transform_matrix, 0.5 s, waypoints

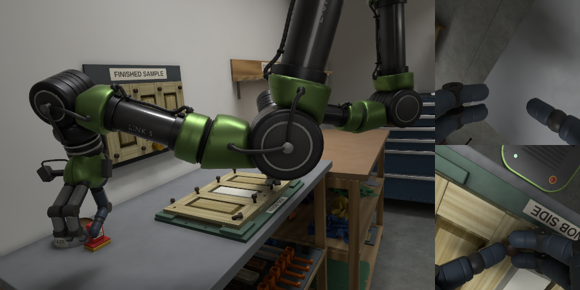R 343 -69 33, 1 -1 -100, -57 82 -1, 3, tips 0 -10 128, 12 10 130, -12 10 130. L 452 438 92, -18 33 -93, 44 -81 -38, 36, tips 0 27 129, 12 -26 130, -12 -26 131. Base. Camera 3 678 320, 56 -81 -19, -83 -55 -9
right matrix: -0.818 -0.575 0.007 0.343 -0.575 0.818 -0.012 -0.069 0.001 -0.014 -1.000 0.033; gripper: 0.003; thumb: 0.000 -0.010 0.128; index: 0.012 0.010 0.130; middle: -0.012 0.010 0.130
left matrix: 0.880 0.440 -0.179 0.452 0.476 -0.815 0.332 0.438 0.000 -0.377 -0.926 0.092; gripper: 0.036; thumb: 0.000 0.027 0.129; index: 0.012 -0.026 0.130; middle: -0.012 -0.026 0.131
base: 0.000 0.000 0.000

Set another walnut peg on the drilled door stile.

right matrix: -0.818 -0.575 0.008 0.343 -0.575 0.818 -0.011 -0.070 0.000 -0.014 -1.000 0.029; gripper: 0.001; thumb: 0.000 -0.007 0.127; index: 0.012 0.008 0.129; middle: -0.012 0.008 0.129
left matrix: 0.880 0.440 -0.177 0.452 0.475 -0.815 0.333 0.438 0.002 -0.377 -0.926 0.092; gripper: 0.035
